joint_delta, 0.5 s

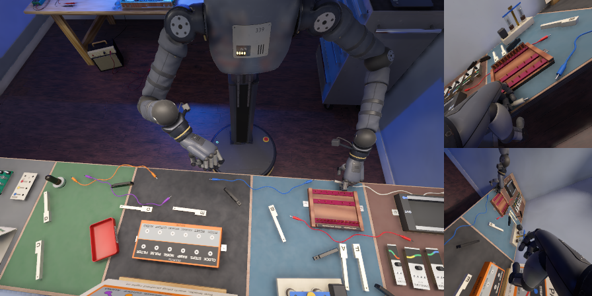R joints 25 34 -13 124 58 -83 -43, 504 -170 289, 47 -4 -88, 24 97 9, 15, tips 17 26 107, 17 68 108, 6 44 74, -10 40 66, -21 39 60. L joints 3 58 -32 90 51 -28 13, 471 379 -5, 1 -9 -100, -99 16 -2, 22, tips 16 -21 106, 17 -73 107, 6 -43 73, -10 -41 65, -21 -39 59. Torso joints 843. Base. Camera 775 -88 944, -46 -4 -88, 3 100 -6

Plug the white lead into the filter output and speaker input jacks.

R500500500500500500500501t500500500i500499500m500500499r500500500l501500500 L524491490488510478489492t501496501i501505501m500500501r500500501l500501501 B500500500
